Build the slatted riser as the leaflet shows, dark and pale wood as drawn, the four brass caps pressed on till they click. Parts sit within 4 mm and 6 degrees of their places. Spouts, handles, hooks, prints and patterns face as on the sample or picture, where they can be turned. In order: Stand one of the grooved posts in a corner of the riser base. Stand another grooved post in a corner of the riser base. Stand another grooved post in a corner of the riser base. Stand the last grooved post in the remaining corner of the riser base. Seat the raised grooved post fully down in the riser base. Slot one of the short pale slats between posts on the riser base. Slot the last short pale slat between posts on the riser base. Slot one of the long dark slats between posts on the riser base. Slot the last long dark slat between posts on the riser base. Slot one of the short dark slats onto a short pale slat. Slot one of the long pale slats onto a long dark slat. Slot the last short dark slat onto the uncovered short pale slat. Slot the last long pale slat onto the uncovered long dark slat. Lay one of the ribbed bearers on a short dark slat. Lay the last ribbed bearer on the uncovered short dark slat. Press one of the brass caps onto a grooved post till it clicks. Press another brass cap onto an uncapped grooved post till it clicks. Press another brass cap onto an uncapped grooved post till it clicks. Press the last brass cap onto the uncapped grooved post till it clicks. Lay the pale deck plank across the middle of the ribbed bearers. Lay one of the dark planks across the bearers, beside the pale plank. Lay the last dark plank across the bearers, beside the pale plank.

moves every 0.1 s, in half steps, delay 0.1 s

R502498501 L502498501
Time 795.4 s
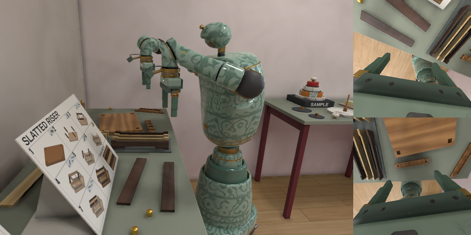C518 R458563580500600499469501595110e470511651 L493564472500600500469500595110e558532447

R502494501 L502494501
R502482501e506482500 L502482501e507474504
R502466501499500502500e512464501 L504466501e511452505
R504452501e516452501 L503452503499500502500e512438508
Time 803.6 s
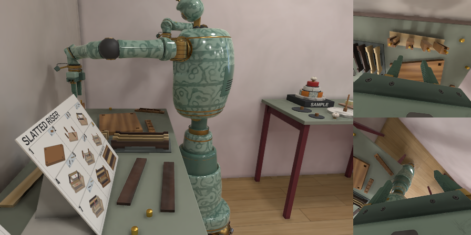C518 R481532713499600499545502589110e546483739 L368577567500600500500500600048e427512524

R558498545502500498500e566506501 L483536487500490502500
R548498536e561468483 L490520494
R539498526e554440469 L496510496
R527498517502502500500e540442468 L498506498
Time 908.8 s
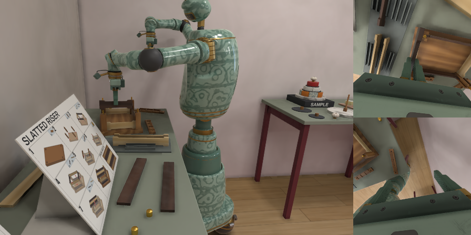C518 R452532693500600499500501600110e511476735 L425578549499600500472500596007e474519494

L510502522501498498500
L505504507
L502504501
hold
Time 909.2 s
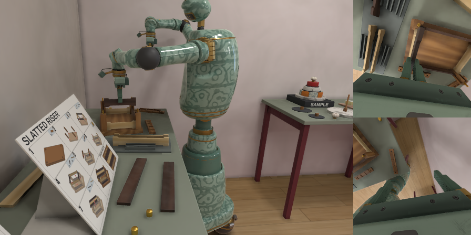C518 R452532693500600499500501600110e511476735 L428578555500600500470500595007e472518496

hold
hold
L503510499
L504524498
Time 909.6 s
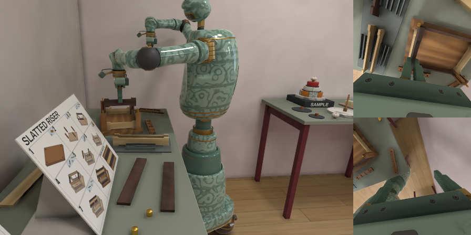C518 R452532693500600499500501600110e511476735 L428579555500600500470500595007e472518496

L502534497
L501536498
L502530501
L500520500
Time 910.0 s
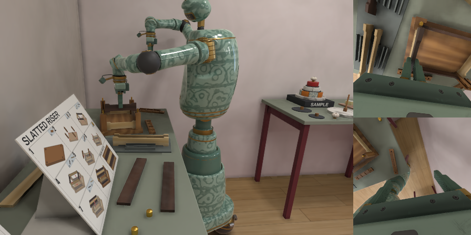C518 R452532693500600499500501600110e511476735 L429586554500600500470500596007e472522496

L500510500
L500506500
hold
hold
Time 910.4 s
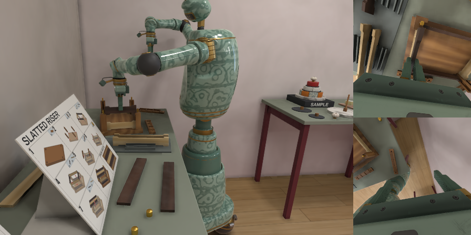C518 R452532693500600499500501600110e511476735 L428588554500600500470500596007e472524496

hold
L503510499
L503522499
L500534500
L500538500
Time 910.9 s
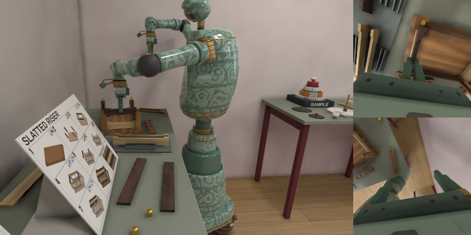C518 R452532693500600499500501600110e511476735 L428592554500600500470500595007e472525497

L502532501
L502522501
L500512500
L500506500500500500529
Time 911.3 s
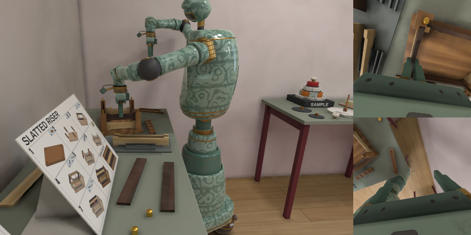C518 R452532693500600499500501600110e511476735 L428598554500600500470500596007e472529498

hold
hold
hold
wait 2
L501486498
